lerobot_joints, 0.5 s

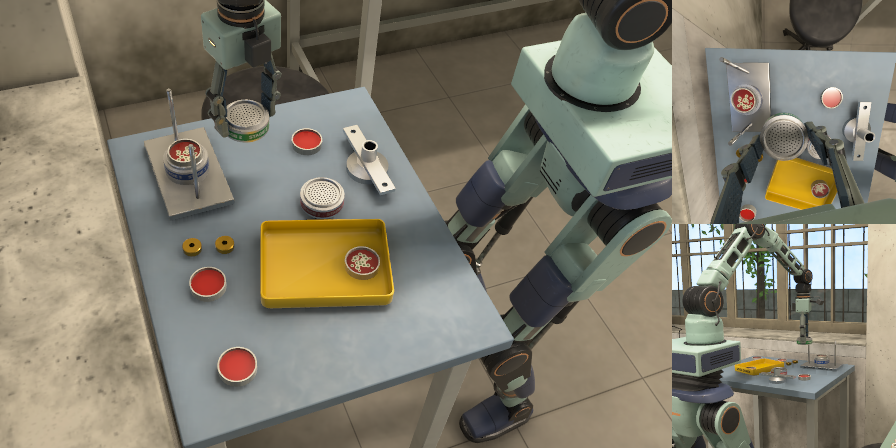R joints 9 37 -6 91 4 51 55, 558 -128 160, 1 -1 -100, -95 -32 -1, 72. Torso joints 404. Base. Camera 733 699 929, -24 -58 -78, -95 32 5
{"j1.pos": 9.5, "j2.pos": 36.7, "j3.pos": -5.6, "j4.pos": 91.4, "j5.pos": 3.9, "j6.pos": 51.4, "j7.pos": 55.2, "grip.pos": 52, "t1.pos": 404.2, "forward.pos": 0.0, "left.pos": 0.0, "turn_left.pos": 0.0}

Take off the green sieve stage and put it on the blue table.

{"j1.pos": 8.7, "j2.pos": 42.1, "j3.pos": -5.0, "j4.pos": 101.7, "j5.pos": 5.3, "j6.pos": 36.2, "j7.pos": 55.0, "grip.pos": 47, "t1.pos": 404.2, "forward.pos": -0.1, "left.pos": 0.1, "turn_left.pos": 0.0}
